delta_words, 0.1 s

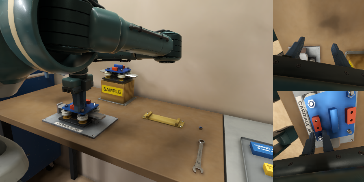R -198 283 612, 0 100 1, 42 0 91, 19. L -376 214 825, 0 100 0, 63 0 77, 70. Base. Camera 365, 2 32 95, 100 -6 0

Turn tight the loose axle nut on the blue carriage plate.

R right 19 near 8 tipaway 0 close 1 L up 1 near 1 B500500500
